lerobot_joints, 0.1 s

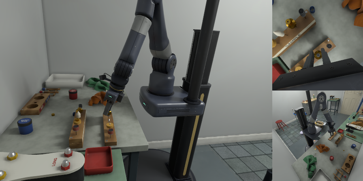R joints -36 35 117 -43 24 -82, 381 152 869, 28 -13 -95, -40 -91 0, 26. Torso joints 525. Base. Camera 430 864 1242, -23 -91 -35, -97 22 8
{"j1.pos": -35.8, "j2.pos": 35.5, "j3.pos": 117.3, "j4.pos": -42.7, "j5.pos": 23.9, "j6.pos": -81.6, "grip.pos": 24, "t1.pos": 525.0, "forward.pos": 0.0, "left.pos": 0.0, "turn_left.pos": 0.0}

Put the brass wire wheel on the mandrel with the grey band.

{"j1.pos": -35.8, "j2.pos": 36.7, "j3.pos": 117.3, "j4.pos": -44.7, "j5.pos": 22.9, "j6.pos": -79.3, "grip.pos": 19, "t1.pos": 525.0, "forward.pos": 0.1, "left.pos": -0.1, "turn_left.pos": 0.0}
